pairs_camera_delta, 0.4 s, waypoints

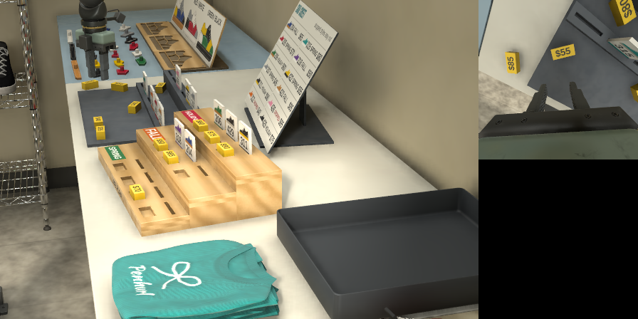R -388 -235 2194, 2 94 35, 78 21 -60, 42. Base. Camera 612, -2 -94 -35

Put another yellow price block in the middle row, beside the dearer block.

position x=-43 y=-19 z=+96 rotation rx=+0.2 ry=+10.5 rz=+3.9
